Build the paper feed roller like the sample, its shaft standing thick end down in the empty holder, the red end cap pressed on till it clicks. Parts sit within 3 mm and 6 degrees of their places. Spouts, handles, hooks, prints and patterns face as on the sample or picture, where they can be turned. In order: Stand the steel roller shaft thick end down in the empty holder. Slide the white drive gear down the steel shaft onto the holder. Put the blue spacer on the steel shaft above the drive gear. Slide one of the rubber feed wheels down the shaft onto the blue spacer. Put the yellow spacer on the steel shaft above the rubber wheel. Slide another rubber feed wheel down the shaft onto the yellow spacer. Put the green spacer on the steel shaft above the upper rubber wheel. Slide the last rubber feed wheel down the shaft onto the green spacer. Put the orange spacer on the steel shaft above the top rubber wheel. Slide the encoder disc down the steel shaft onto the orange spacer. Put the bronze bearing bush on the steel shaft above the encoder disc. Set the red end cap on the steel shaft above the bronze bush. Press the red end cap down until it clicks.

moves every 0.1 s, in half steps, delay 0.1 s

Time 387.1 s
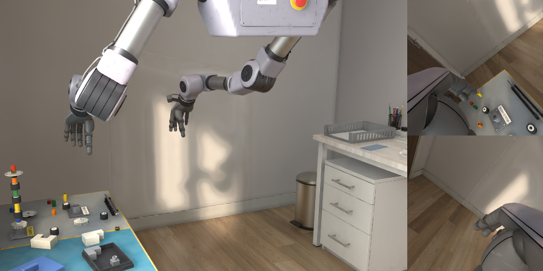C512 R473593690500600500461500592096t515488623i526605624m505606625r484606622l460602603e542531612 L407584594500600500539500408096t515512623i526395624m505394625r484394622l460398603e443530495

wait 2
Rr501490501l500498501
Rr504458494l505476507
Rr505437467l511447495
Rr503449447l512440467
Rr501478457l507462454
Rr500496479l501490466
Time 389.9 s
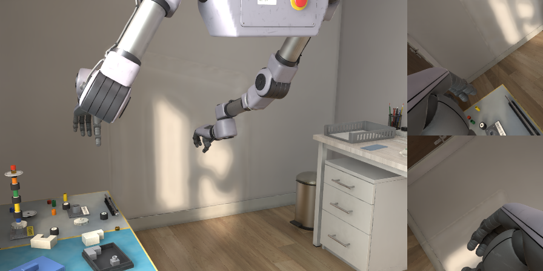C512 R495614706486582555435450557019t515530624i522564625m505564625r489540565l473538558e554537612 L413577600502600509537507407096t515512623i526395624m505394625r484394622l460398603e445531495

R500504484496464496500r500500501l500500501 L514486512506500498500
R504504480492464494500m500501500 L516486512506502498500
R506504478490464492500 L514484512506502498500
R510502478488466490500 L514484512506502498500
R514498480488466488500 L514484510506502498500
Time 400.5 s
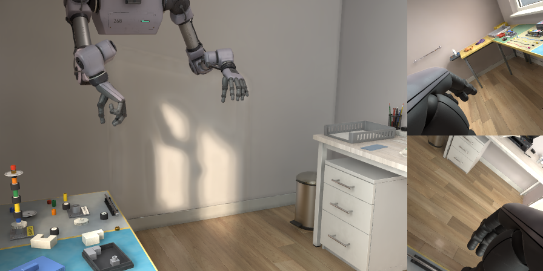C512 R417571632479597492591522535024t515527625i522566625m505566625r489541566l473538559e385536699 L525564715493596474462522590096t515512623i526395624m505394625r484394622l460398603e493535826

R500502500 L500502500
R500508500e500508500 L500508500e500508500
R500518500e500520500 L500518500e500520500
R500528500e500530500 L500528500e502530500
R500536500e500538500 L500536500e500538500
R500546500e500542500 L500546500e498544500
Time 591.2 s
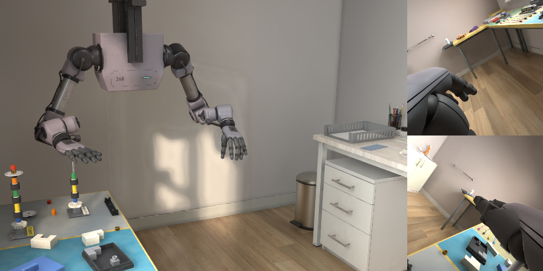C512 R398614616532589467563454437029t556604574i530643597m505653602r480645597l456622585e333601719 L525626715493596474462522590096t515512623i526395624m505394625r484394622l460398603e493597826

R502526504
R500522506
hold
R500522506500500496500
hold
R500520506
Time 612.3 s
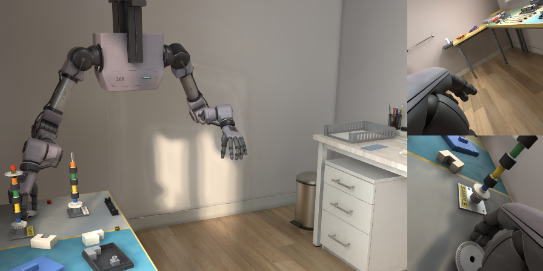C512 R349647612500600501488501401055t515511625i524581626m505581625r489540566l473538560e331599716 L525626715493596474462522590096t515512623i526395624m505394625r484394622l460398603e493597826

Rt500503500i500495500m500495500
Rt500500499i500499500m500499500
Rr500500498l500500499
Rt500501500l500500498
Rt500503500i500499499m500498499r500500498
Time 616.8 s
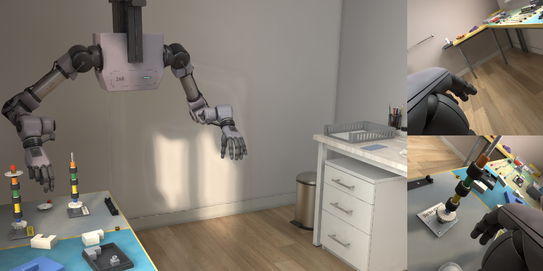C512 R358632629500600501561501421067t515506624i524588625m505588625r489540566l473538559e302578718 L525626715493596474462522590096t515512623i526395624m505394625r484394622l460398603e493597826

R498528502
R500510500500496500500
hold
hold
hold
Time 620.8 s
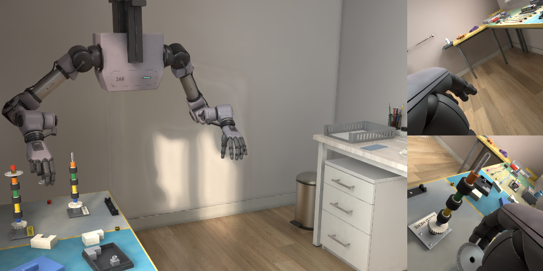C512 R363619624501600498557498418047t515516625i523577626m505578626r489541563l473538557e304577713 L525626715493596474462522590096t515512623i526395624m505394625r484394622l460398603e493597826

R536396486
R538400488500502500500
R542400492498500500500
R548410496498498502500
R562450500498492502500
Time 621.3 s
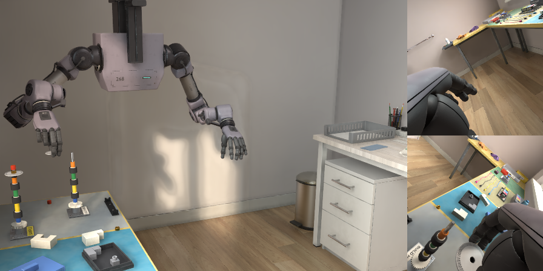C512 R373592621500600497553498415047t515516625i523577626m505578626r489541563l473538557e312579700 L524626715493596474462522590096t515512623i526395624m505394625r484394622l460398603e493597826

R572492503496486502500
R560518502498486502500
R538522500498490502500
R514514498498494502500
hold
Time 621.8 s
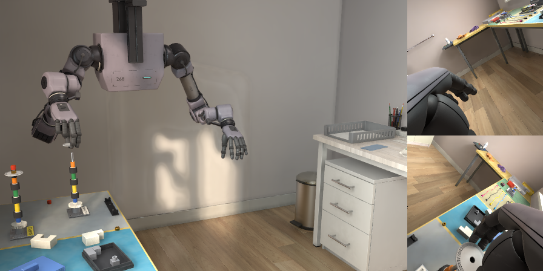C512 R388588621499600494561496421047t515516625i523577626m505578626r489541563l473538557e341593695 L525626715493596474462522590096t515512623i526395624m505394625r484394622l460398603e493597826

hold
hold
R500502500500500504500
R500506500500500508500
R502510502
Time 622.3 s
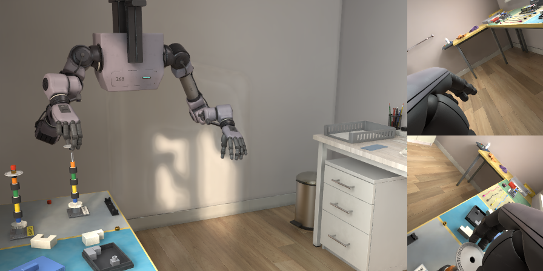C512 R387589621497600494562498421047t515516625i523577626m505578626r489541563l473538557e342594695 L524626715493596474462522590096t515512623i526395624m505394625r484394622l460398603e493597826

R502512502500500504500
R500514500
R500512500500500502500t501502500i500498500m500498499r500500499
R500508500
hold
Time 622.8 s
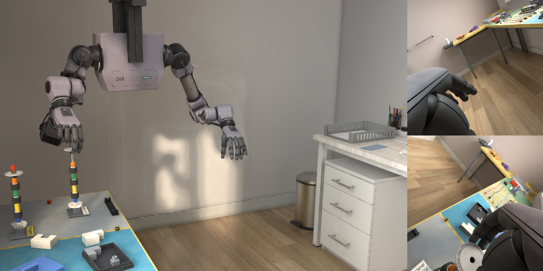C512 R388592621493600494562499421047t515515625i523577626m505577625r489541563l473538557e347596696 L525626715493596474462522590096t515512623i526395624m505394625r484394622l460398603e493597826

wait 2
R500502500t500502500i500499500m500499500
Rt499500500i500501500m500500501
Rt500499500m500501500
R500502500i500501500
Rt500498500i500501500m500501499
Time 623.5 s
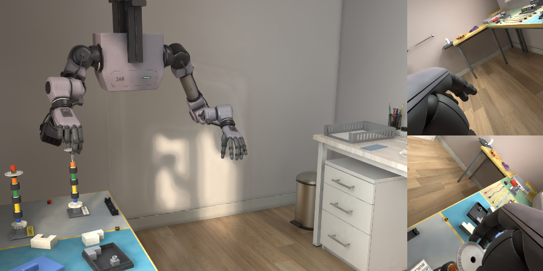C512 R388592621493600494562499421048t515515625i523577626m505578626r489541562l473538557e347596697 L525626715493596474462522590096t515512623i526395624m505394625r484394622l460398603e493597826

R500500500t500498500i500502500m500502500
R500492500t500495500i501506500m500505500r500500501l500500501
R500484500500500498500i501507500m500506500r500499502l500500502
R498478496508500490500i500505500r500499503l500500502
R494478494516500482500t500502500i500497500m500497500l500500502
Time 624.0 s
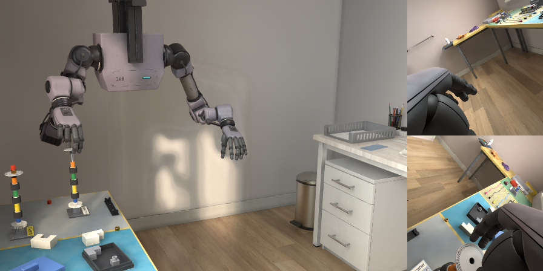C512 R388591621494600494562499421057t515510625i524583626m505583625r489541563l473538557e346596696 L525626715493596474462522590096t515512623i526395624m505394625r484394622l460398603e493597826

R494486494514500486500t500507500i499492500m500492500r500500502
R498496498t500510500i499489500m500489500
Rt500511500i499489500m500489500
Rt500510500i499494500m500495500
Rt500504500i500495500m500495500
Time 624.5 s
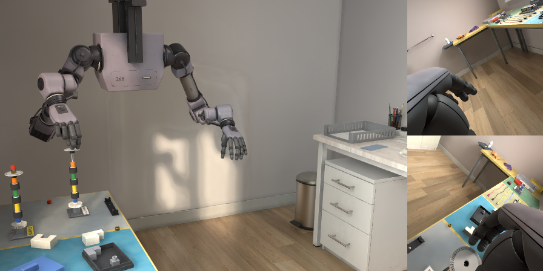C512 R387588620502600503562501421036t515520625i523572626m505572625r489540566l473538559e338590692 L525626715493596474462522590096t515512623i526395624m505394625r484394622l460398603e493597826

Rt500503500
Rt500502499i500497499r500500499l500500499
Ri500499500r500500499l500500501
Rr500500499l500500501
Ri500501500r500500501
Rr500500501
Rl500500499
hold
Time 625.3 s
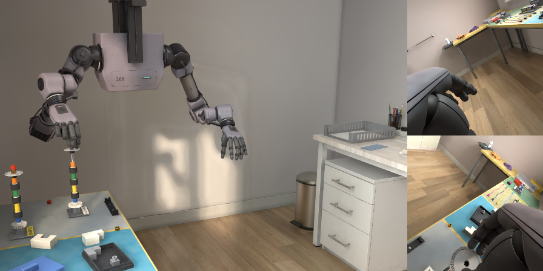C512 R387588620502600502562500421028t515526624i522569625m505568625r489540566l473538559e338590692 L525626715493596474462522590096t515512623i526395624m505394625r484394622l460398603e493597826

hold
R498508500500500498500t500501500i500498500m500498500
R498514502502500496500t500504499i500497499m500497499r500500499
R498518502t499500500i500499500m500499500r500500499
R500518502t499500500m500499500
R502522504t500505499i500497499m500497499r500500499l500500499
R500524504t501511497i500494498m500495498r500500497l500500497
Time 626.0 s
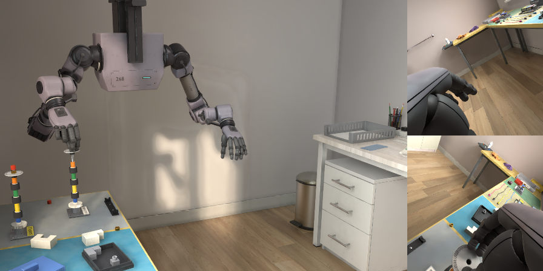C512 R387591620504600503562500421024t515527623i522566625m505566625r489540565l473538559e336591694 L525626715493596474462522590096t515512623i526395624m505394625r484394622l460398603e493597826

R500524502t501513497i499493498m500494498
R500524500t501508499i500496500m500497500r500500497
R500524500t500502501i500500501m500500501r500500497l500500498
R500526502t499496502l500500498
R500524502i500500501m500500501r500500497l500500498
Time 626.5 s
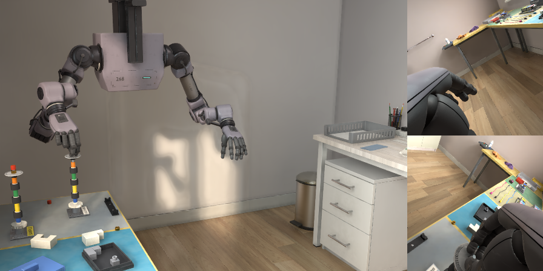C512 R387597620504600503562500421006t516539622i522560624m505560623r489540561l473538555e336593697 L525626715493596474462522590096t515512623i526395624m505394625r484394622l460398603e493597826

R500520502t499493502i500504501m500504502r500501498l500501498
R498518502t499493502m500505502l500501499
Rt499492502i501506501m500506502r500501501l500501501
Rr500500503l500500502
Rt499491502r500500503l500500502
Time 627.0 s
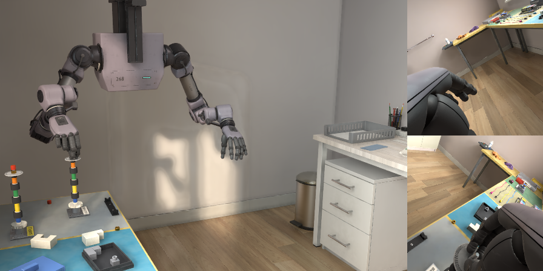C512 R387598620504600502562499421008t516538622i522561624m505561623r488541559l473539554e336593698 L525626715493596474462522590096t515512623i526395624m505394625r484394622l460398603e493597826

Ri500504501m500505502r500499503l500499502
Rl500499502
Rr500500502
Rt499493502r500500502l500500501
Rl500500501
Ri500503501
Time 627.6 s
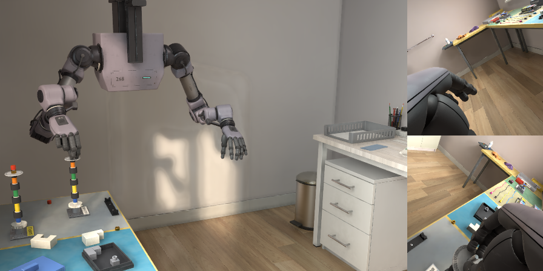C512 R387598620505600502562499421014t516534623i522563624m505562624r489540564l473538558e336593698 L525626715493596474462522590096t515512623i526395624m505394625r484394622l460398603e493597826

Rl500500501
hold
hold
Rr500500501
hold
hold
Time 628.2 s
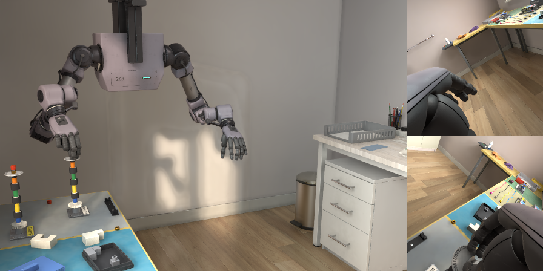C512 R387598620505600502562499421014t516534623i522564624m505563624r489540565l473538558e336593698 L525626715493596474462522590096t515512623i526395624m505394625r484394622l460398603e493597826

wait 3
R500512504
R500502504t499493502i500503501m500504502
R500486502t500492502i500505501m500505502l500500501
R498470500t500493501i500505501m500506501r500500501
R500466496t500496500i500503500
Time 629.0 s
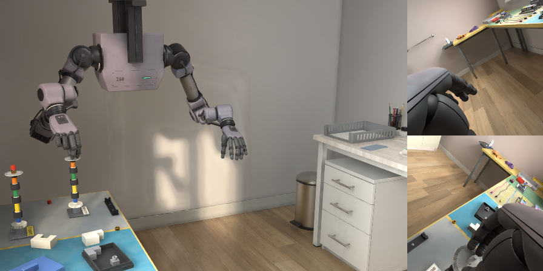C512 R387596621504600503562500421025t515527625i522567625m505567626r489540565l473538559e337593697 L525626715493596474462522590096t515512623i526395624m505394625r484394622l460398603e493598826

R500474498
R502488500
R500496500
hold
hold
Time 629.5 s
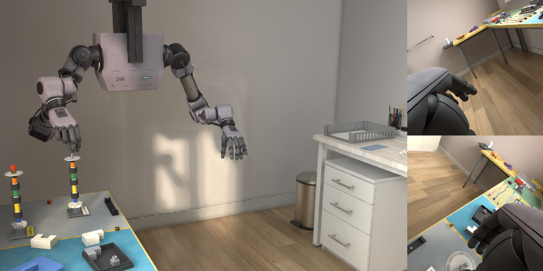C512 R387591620504600503562500421030t515524624i522569625m505570625r489540566l473538559e337591694 L525626715493596474462522590096t515512623i526395624m505394625r484394622l460398603e493597826

hold
Rt500496501i501505502m500496498
Rt500485502i502517503m500483486
Rt500474501i502524501m500477470
Rt500470498i503528497m500481461
Rt500478496m500492466
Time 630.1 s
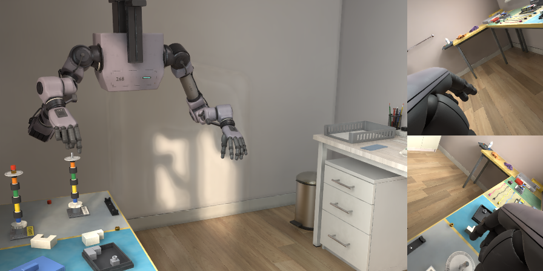C512 R387591620504600503562500421050t515505627i524590628m505548602r489540566l473538559e336591694 L525626715493596474462522590096t515512623i526395624m505394625r484394622l460398603e493597826

Rm500498484
Rm500498493
Ri500501500m500499496
hold
hold
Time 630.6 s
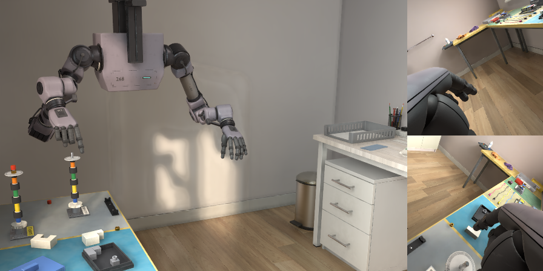C512 R387591620504600503562500421071t515488623i526605625m505543575r489540566l473538559e336591694 L525626715493596474462522590096t515512623i526395624m505394625r484394622l460398603e493597826

hold
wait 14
R502502498500506500500t501502501i500498501
R506504496502512498500t500505502
R514508494504520496500i499496501
R522512492504528496500t500508502i500495502
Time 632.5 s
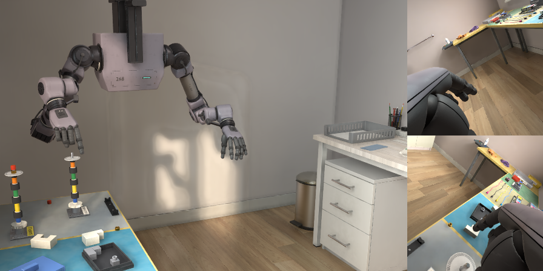C512 R389592619506600504555500417066t515492624i526602626m505543575r489540566l473538559e341593694 L525626715493596474462522590096t515512623i526395624m505394625r484394622l460398603e493597826

R532514490504534496500t500517502i499486503m500500497r500500498l500500498
R540514488504536494500t500501500i500498500m500500499r500499500l500500501
R546514486504538494500t500499499m500500501l500500501
R550514486502538494500t500497498i501506497r500500501l500500501
R552516486502536492500i500501498m500500501
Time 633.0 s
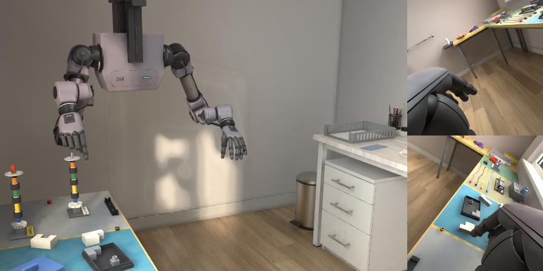C512 R399596616513599505525502403056t515499625i525595627m505543574r489539566l473538560e367599697 L525626715493596474462522590096t515512623i526395624m505394625r484394622l460398603e493598826

R552518484502536492500t500503499i500496498
R548522480502536492500t500503500i500499499
R548526478502536490500t500511501i500494501m500500498r500500499l500500499
R542532478502536488500t500503500i500499500m500500499r500500499l500499500
R538538474500536486500t500504500i500496500m500501500r500500501l500500501
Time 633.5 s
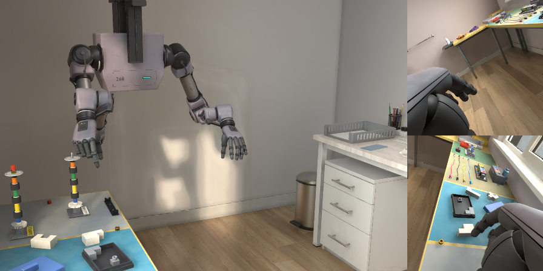C512 R412602611524597502493503400044t515507625i524589626m505543573r489540565l473538559e386598701 L525626715493596474462522590096t515512623i526395624m505394625r484394622l460398603e493597826

R532544470500536486500t500503499m500500501r500500501l500500501
R524550466498534486500t500504500i500496500
R516562462498534484500t500504500i500496500
R512574458496532480500t500504500i500495500
R508582454494532478500i500496500
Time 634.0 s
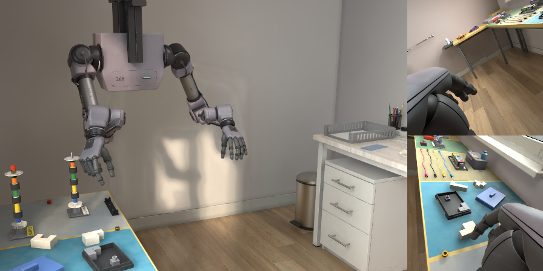C512 R419615602535593493466506406039t515511624i524585626m505543574r489540566l473538560e390598703 L525626715493596474462522590096t515512623i526395624m505394625r484394622l460398603e493597826

R506590452492532478500t500503500i500495500
R508590456492528478500i500496500
R512588462492524478500t500503500i500494500
R512564474492518482500t499506500i499492500
R510538486494512488500t500509500
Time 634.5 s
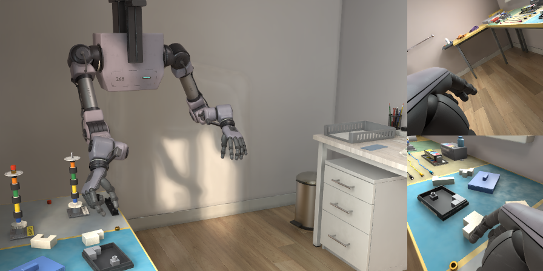C512 R422637591549584478445510417031t515515624i523578626m505543574r489540566l473538560e389598701 L525626715493596474462522590096t515512623i526395624m505394625r484394622l460398603e493597826

R506518494t500509500i500494500
Rt500503500i499495500
Rt500503500
Rt500505499i499492498m500500499r500500499l500500499
Rt500499500i500499500m500501500
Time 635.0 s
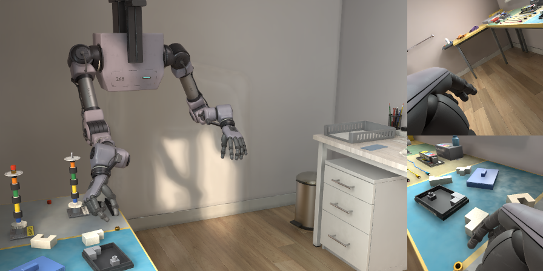C512 R423640589551582474443510419016t515525624i522567626m505543574r489540566l473538560e390597701 L525626715493596474462522590096t515512623i526395624m505394625r484394622l460398603e493597826

Rt500500501m500500501
R502504498t500498501i500502501m500500501
R506512496t500505499i499496499m500500499r500500499l500500499
R512520494t500502500i500499500m500500499r500500501l500500501
R516526492t500501500i500501500r500500501l500500501
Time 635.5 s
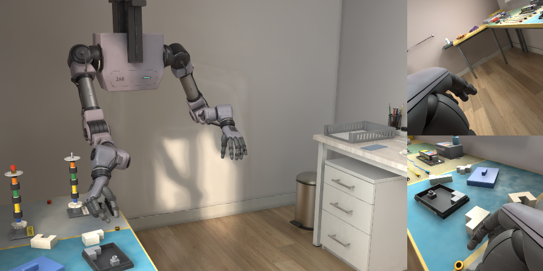C512 R425643589551582474443510419013t515527624i522565625m505544574r489540565l473538559e390596700 L525626715493596474462522590096t515512623i526395624m505394625r484394622l460398603e493597826

R516524492
R514520492i500501500
R510516494t500504500i500496500
R508512496t500506500i499495500
R504510498i500495500
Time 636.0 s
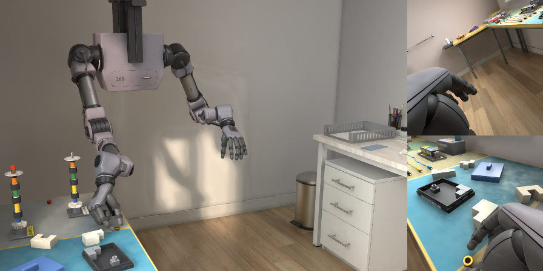C512 R428647587551582474443510419012t515528625i522565626m505544574r489540566l473538560e392594697 L525626715493596474462522590096t515512623i526395624m505394625r484394622l460398603e493597826

Rt500505500i499494500
R500502500t500505500i500495500
Rt500505500i500494500
Rt500502499i500498499
Rt500505498i500495498m500500499r500500498l500500498
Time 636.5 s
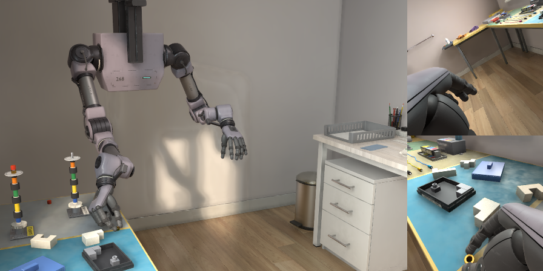C512 R428648587551582474443510419004t515532625i521559626m505544574r489540566l473538560e393593696 L525626715493596474462522590096t515512623i526395624m505394625r484394622l460398603e493597826

Rm500500497r500500497
Rt500507499i500495499l500500497
Rm500500497r500500497
hold
Rt500506498m500500498r500501498l500501498
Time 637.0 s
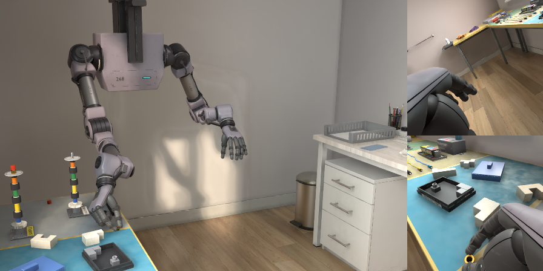C512 R428648587551582474443510419003t515533625i521558626m505544570r489540562l473538557e393593696 L525626715493596474462522590096t515512623i526395624m505394625r484394622l460398603e493597826

hold
hold
R500492500
R500482500
R500476500
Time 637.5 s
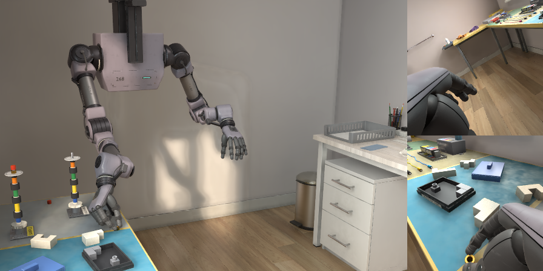C512 R428647587551582474443510419003t515533624i521558626m505544569r489541561l473538555e393593696 L525626715493596474462522590096t515512623i526395624m505394625r484394622l460398603e493597826

R500478500
R500486500i500498499m500500499
hold
Rt500499501i500500501m500500506r500499505l500499505
Rt500501501i500499501
